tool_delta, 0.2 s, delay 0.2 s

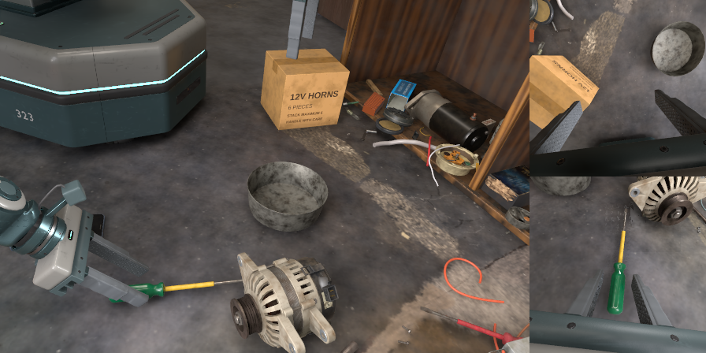R -153 594 432, 65 74 14, 21 1 -98, 50. L 115 333 911, 0 100 0, -31 0 -95, 128. Camera 627, 6 62 78, 99 -10 0

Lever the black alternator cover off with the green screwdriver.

R492500509500500500500 L500500500500500500500
